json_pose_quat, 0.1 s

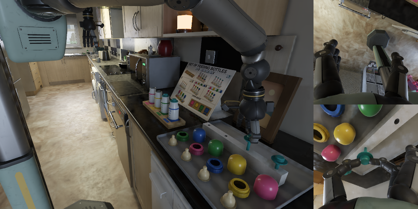R 541 -625 1013, 8 -12 -99, 82 57 0, 18, tips 0 -20 129, 23 94 136, 0 15 130, -23 94 137. L 365 318 1300, 0 1 -100, 0 -100 -1, 126, tips 0 76 145, 23 -74 147, 0 -74 147, -23 -74 147. Base. Camera -18 -794 1331, 59 72 -37, 77 -63 0
{"right": {"position": [0.541, -0.625, 1.013], "rotation": [0.061, 0.463, 0.884, -0.034], "gripper": 0.018, "thumb": [0.000, -0.020, 0.129], "index": [0.023, 0.094, 0.136], "middle": [0.000, 0.015, 0.130], "ring": [-0.023, 0.094, 0.137]}, "left": {"position": [0.365, 0.318, 1.300], "rotation": [0.004, -1.000, 0.000, -0.001], "gripper": 0.126, "thumb": [0.000, 0.076, 0.145], "index": [0.023, -0.074, 0.147], "middle": [0.000, -0.074, 0.147], "ring": [-0.023, -0.074, 0.147]}, "base": [0.000, 0.000, 0.000]}

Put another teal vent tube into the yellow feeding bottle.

{"right": {"position": [0.541, -0.623, 1.045], "gripper": 0.003, "thumb": [0.000, -0.014, 0.127], "index": [0.023, 0.087, 0.140], "middle": [0.000, 0.008, 0.127], "ring": [-0.023, 0.089, 0.140]}, "left": {"position": [0.364, 0.318, 1.300]}}
